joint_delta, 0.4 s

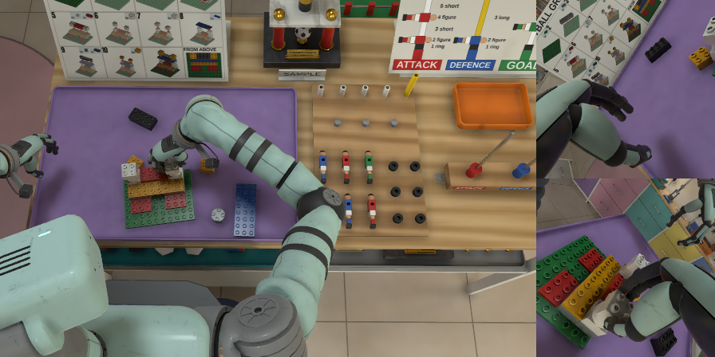R joints 54 32 -48 91 108 -85 -21, 441 -17 887, -1 1 -100, -17 99 1, 25, tips 13 20 104, 20 58 105, 5 58 105. L joints 27 68 -30 128 68 -78 63, 430 250 923, 0 0 -100, -96 29 0, 43, tips 12 -11 104, 20 -67 105, 5 -67 105. Torso joints 272. Base. Camera 20 -237 1949, 35 0 -94, 1 -100 0

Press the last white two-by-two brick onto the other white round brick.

R503503499505503498507487t500499500i500501500m499500500 L500501501502500499501501t500500500i499499500m500500500 B500500500
